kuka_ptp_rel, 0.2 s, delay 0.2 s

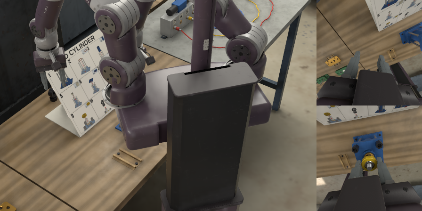R joints -49 46 2 111 0 22 10, 311 105 214, 0 -1 -100, 64 -77 0, 39. L joints 45 2 32 120 1 26 -46, 257 384 303, 0 0 -100, -1 -100 0, 46. Torso joints 881. Base. Camera -1011 384 1321, 71 -20 -67, -27 -96 0

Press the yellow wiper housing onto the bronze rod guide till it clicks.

R: PTP_REL {A1 0.12, A2 2.48, A3 1.03, A4 -1.20, A5 0.00, A6 -2.30, A7 -0.13}
R: GRIP(29.0)
